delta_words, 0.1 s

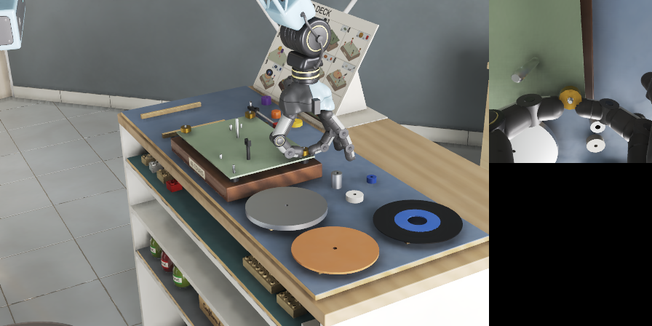R 110 722 1572, 0 100 0, 95 0 32, 12, tips 0 -20 156, 30 95 176, 0 16 158, -30 94 176. Base. Camera 795, -2 42 91, 100 4 0

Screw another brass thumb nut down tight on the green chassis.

R left 2 up 1 away 6 close 12t500503498i500501500m500493497r500500500 B500500500
